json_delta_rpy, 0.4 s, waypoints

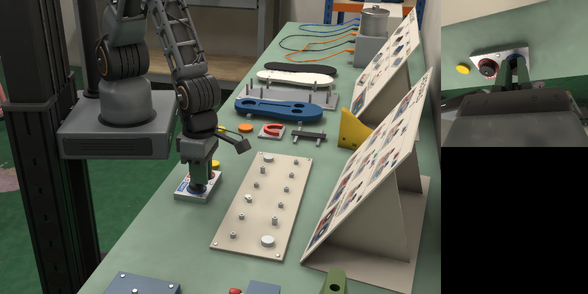R 278 -323 905, 1 0 -100, -27 -96 0, 14. Base. Camera 344 -1276 1469, -2 89 -46, 100 2 -1

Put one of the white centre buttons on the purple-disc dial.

{"arm": {"position": {"x": 0.0, "y": 0.0, "z": -4.3}, "grip": 0.08}, "base": {"forward": 0.1, "left": 0.0, "turn_left": 0.0}}
